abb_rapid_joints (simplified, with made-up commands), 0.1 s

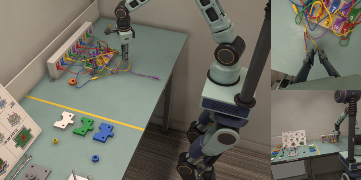R joints 11 31 14 100 -9 51 -31, 530 -7 997, 0 0 -100, 61 -79 0, 16. Torso joints 405. Base. Camera 27 1138 1928, 27 -69 -68, -93 -36 0
MoveAbsJ [11.3,30.7,13.9,99.7,-9.3,50.9,-31.0], v10, fine, tool0;
g_MoveTo 15.8;
Set_torso [405.1];
Set_base [0.0,0.0,0.0];

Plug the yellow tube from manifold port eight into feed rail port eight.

MoveAbsJ [11.2,31.6,13.8,99.6,-9.6,50.0,-31.4], v60, fine, tool0;
Set_base [0.2,0.0,0.0];
